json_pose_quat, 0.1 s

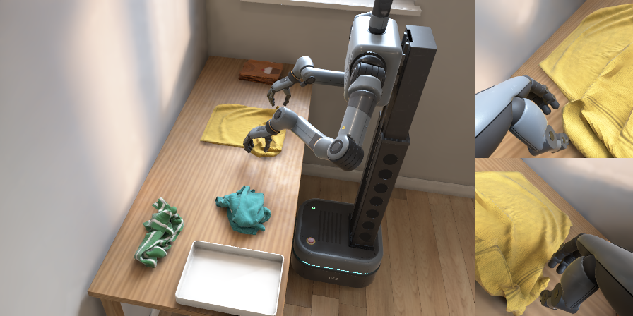R 397 -165 49, 0 0 -100, 99 10 0, 39, tips 17 19 123, 26 74 125, 6 75 125, -15 76 121. L 439 188 49, 0 1 -100, -99 17 1, 44, tips 17 -17 123, 26 -77 125, 6 -77 124, -15 -78 121. Base. Camera 265 1555 1208, 14 -73 -66, -98 -20 1
{"right": {"position": [0.397, -0.165, 0.049], "rotation": [0.003, -0.671, -0.742, 0.000], "gripper": 0.039, "thumb": [0.017, 0.019, 0.123], "index": [0.026, 0.074, 0.125], "middle": [0.006, 0.075, 0.125], "ring": [-0.015, 0.076, 0.121]}, "left": {"position": [0.439, 0.188, 0.049], "rotation": [0.002, -0.646, 0.763, 0.006], "gripper": 0.044, "thumb": [0.017, -0.017, 0.123], "index": [0.026, -0.077, 0.125], "middle": [0.006, -0.077, 0.124], "ring": [-0.015, -0.078, 0.121]}, "base": [0.000, 0.000, 0.000]}

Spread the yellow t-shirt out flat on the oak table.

{"right": {"position": [0.397, -0.165, 0.042], "gripper": 0.040, "thumb": [0.017, 0.018, 0.123]}, "left": {"position": [0.439, 0.189, 0.041], "index": [0.026, -0.076, 0.125]}}
